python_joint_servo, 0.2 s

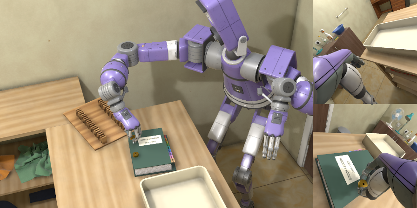R joints 121 60 -87 87 119 -68 -57, 542 -239 86, 0 1 -100, 21 98 0, 17, tips 15 29 124, 24 62 125, 6 60 125, -10 43 56. L joints 91 77 -25 137 74 -103 62, 421 299 205, 0 0 -100, -97 -25 0, 96, tips 15 12 123, 21 -106 124, 4 -106 125, -13 -107 122. Torso joints 317. Base. Camera 1642 659 1378, -64 -45 -62, -55 83 -4
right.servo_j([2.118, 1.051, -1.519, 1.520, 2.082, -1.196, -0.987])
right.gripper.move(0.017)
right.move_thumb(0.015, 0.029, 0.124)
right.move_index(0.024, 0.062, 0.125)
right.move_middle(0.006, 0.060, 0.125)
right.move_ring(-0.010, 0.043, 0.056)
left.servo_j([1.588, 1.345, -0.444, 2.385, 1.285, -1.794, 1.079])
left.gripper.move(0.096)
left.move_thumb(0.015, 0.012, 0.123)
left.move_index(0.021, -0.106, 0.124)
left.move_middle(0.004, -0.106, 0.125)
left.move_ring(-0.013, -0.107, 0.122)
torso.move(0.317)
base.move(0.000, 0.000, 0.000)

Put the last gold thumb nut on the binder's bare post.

right.servo_j([2.104, 1.049, -1.519, 1.514, 2.079, -1.185, -0.995])
right.gripper.move(0.002)
right.move_thumb(0.016, 0.041, 0.121)
right.move_index(0.023, 0.058, 0.124)
right.move_middle(0.006, 0.054, 0.123)
